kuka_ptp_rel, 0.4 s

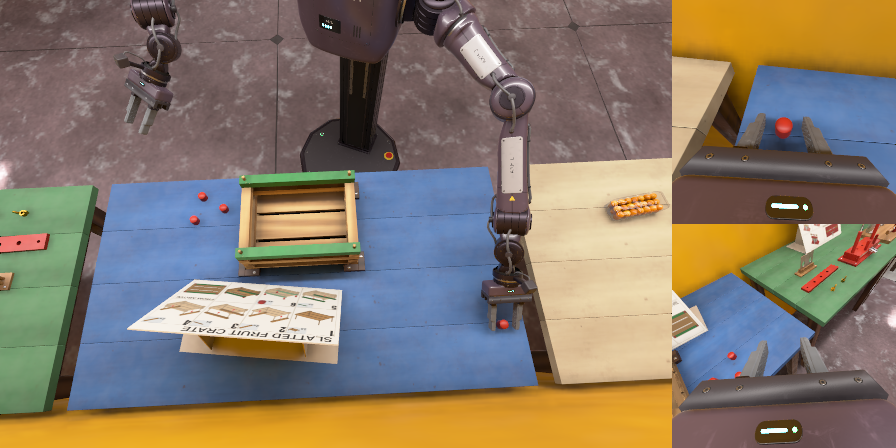R joints 86 83 -77 117 -58 -37 -52, 578 -404 226, 78 -25 -57, -30 -95 1, 46. L joints 77 58 -117 42 -4 -1 -62, 685 673 19, 76 34 -55, 41 -91 0, 52. Torso joints 704. Base. Camera 910 290 975, -32 -13 -94, -36 93 -1

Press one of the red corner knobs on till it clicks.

L: PTP_REL {A1 -0.15, A2 -0.01, A3 0.03, A4 0.08, A5 0.24, A6 -0.26, A7 -0.05}
L: GRIP(12.4)
